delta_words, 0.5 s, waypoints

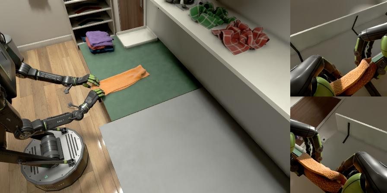R -308 997 885, 49 50 71, 29 -87 41, 30, tips 16 15 125, 21 59 127, 4 59 127, -13 58 122, -28 55 109. L -343 998 958, 86 50 -8, -49 87 4, 30, tips 15 -14 125, 21 -60 127, 3 -60 127, -13 -59 122, -28 -57 109. Base. Camera 1803, 0 76 65, 100 0 0

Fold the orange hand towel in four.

R down 3 near 1 tipaway 0 close 21t501530493i498481494m501489495r501491498l500495500 L left 1 down 4 tipaway 0 close 22t502466492i499519493m501511495r501511498l500506500 B500500500
